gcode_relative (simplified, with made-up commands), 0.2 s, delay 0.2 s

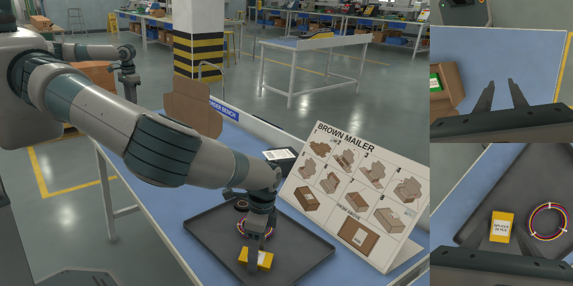R 395 -642 18, 0 0 -100, 88 47 1, 75. L 571 329 142, 0 0 -100, -3 100 0, 40. Base. Camera -145 -1063 684, 61 67 -43, 74 -67 1

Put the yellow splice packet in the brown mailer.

T1 G91 G1 X0.0 Y0.0 Z0.0 A0.0 B0.0 C0.0 S66.4
